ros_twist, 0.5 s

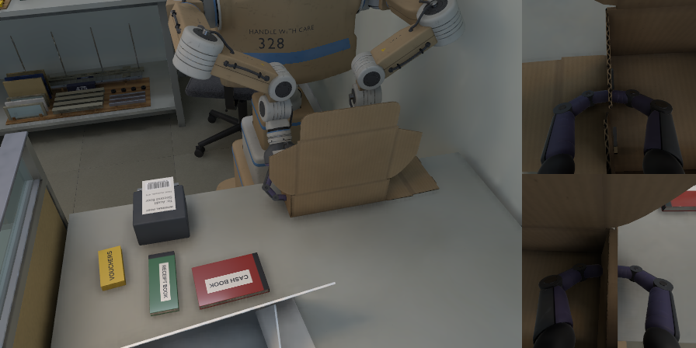R 493 -114 25, 65 -1 -76, -1 -100 -1, 12, tips 0 -16 128, 0 13 128. L 466 132 4, 60 -1 -80, -2 -100 0, 0, tips 0 9 129, 0 -5 130. Base. Camera 1243 -342 832, -72 15 -67, 22 97 -2

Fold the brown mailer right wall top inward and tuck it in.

right_twist: {linear: {x: 0.000, y: -0.002, z: 0.005}, angular: {x: 0.00, y: 0.00, z: 0.00}}
right_gripper: {position: 0.000}
right_thumb: {thumb_x: 0.000, thumb_y: 0.011, thumb_z: -0.002}
right_index: {index_x: 0.000, index_y: -0.010, index_z: -0.003}
left_twist: {linear: {x: 0.000, y: -0.001, z: 0.000}, angular: {x: 0.00, y: 0.00, z: 0.00}}
left_gripper: {position: 0.000}
left_thumb: {thumb_x: 0.000, thumb_y: 0.000, thumb_z: 0.000}
left_index: {index_x: 0.000, index_y: 0.000, index_z: 0.000}
cmd_vel: {linear: {x: 0.000, y: 0.000}, angular: {z: 0.000}}
